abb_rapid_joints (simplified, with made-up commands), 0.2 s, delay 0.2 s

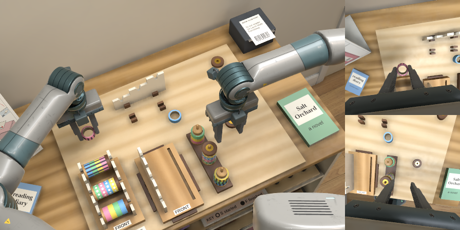R joints 91 37 -90 125 -88 90 -92, 481 -135 131, -1 1 -100, 0 -100 -1, 57. L joints 92 37 -94 89 91 -87 52, 673 225 114, 1 0 -100, 0 -100 0, 38. Torso joints 665. Base. Camera -10 209 1279, 47 -17 -87, -42 -90 -5
T_ROB_R: MoveAbsJ [91.3,37.1,-89.7,124.7,-88.2,90.0,-92.2], v10, fine, tool0;
T_ROB_R: g_MoveTo 56.9;
T_ROB_L: MoveAbsJ [92.1,36.7,-94.2,88.7,91.0,-86.7,52.2], v10, fine, tool0;
T_ROB_L: g_MoveTo 38.4;
Set_torso [665.5];
Set_base [0.0,0.0,0.0];

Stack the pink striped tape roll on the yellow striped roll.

T_ROB_R: MoveAbsJ [87.2,41.7,-93.1,113.4,-93.8,86.1,-108.2], v300, fine, tool0;
T_ROB_L: MoveAbsJ [95.5,33.5,-93.4,103.0,94.1,-88.6,69.6], v300, fine, tool0;
T_ROB_L: g_MoveTo 35.1;
Set_base [0.0,-0.1,0.0];
